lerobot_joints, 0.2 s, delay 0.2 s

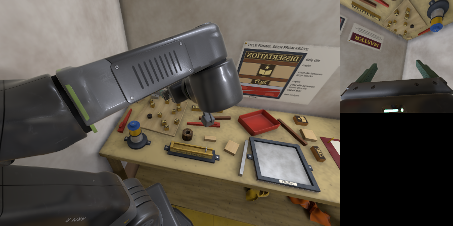R joints 79 -14 102 56 71 88, 253 -256 342, 84 -19 -51, 7 96 -26, 110. Torso joints 378. Camera -97 -38 604, 65 -34 -68, -46 -89 0
{"j1.pos": 78.6, "j2.pos": -14.3, "j3.pos": 101.6, "j4.pos": 56.3, "j5.pos": 70.7, "j6.pos": 87.9, "grip.pos": 100, "t1.pos": 377.9}

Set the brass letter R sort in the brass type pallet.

{"j1.pos": 78.0, "j2.pos": -13.7, "j3.pos": 101.1, "j4.pos": 55.5, "j5.pos": 70.7, "j6.pos": 89.1, "grip.pos": 64, "t1.pos": 377.9}
